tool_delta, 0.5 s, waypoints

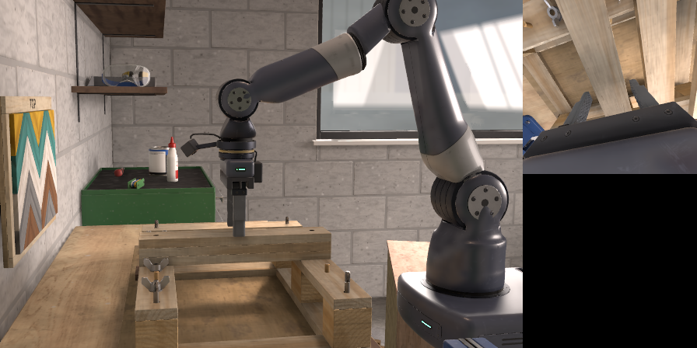R -44 224 1046, -1 100 1, -17 -1 99, 72. Base. Camera 403, 0 13 99, 100 -1 0

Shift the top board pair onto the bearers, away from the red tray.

R500499531501500500500 B500500500
